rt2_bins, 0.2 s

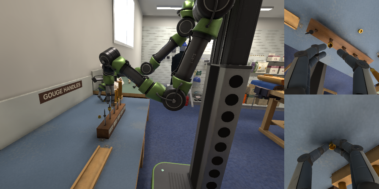R 705 -291 797, 0 0 -100, -64 -76 0, 8, tips 0 -14 144, 12 10 146, -12 12 146. L 511 121 948, -2 3 -100, 46 -89 -4, 27, tips 0 23 146, 12 -22 147, -12 -21 147. Base. Camera 272 802 1185, 8 -96 -28, -99 -10 4

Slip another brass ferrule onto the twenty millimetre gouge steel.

0 127 131 137 128 128 128 255 128 128 128 128 127 128 128 128 128 137 131 133 128 124 131 178 128 133 128 128 124 128 128 123 128 128 128 128
